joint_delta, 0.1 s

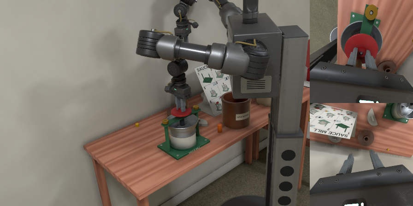R joints 146 53 -122 138 -76 32 11, 358 -340 1201, 0 0 -100, 36 93 1, 48. L joints 104 -2 -109 120 -67 3 76, 365 14 1010, 0 0 -100, 71 -70 0, 24. Torso joints 822. Base. Camera 218 1382 1707, 17 -89 -43, -98 -14 -11

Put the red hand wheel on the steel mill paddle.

L493499496497501493498476 B500500500
